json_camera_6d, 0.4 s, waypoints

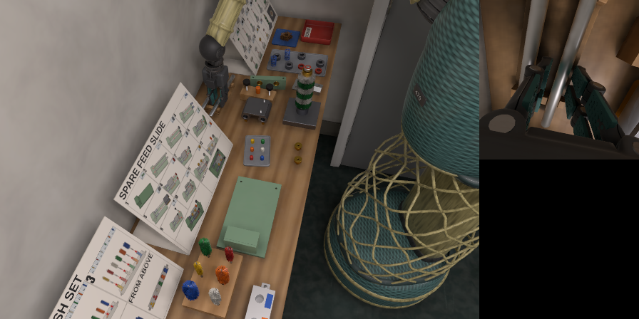R -79 -232 1380, 4 58 81, 93 27 -24, 30. Base. Camera 1021, -5 -58 -82
{"arm": {"position": [-0.079, -0.232, 1.380], "rotation": [0.359, -0.767, 0.531, 0.932, 0.268, -0.244], "gripper": 0.030}, "base": [0.000, 0.000, 0.000]}

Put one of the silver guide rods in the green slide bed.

{"arm": {"position": [-0.079, -0.234, 1.376], "rotation": [0.360, -0.767, 0.531, 0.932, 0.269, -0.243], "gripper": 0.000}, "base": [0.000, 0.000, 0.000]}
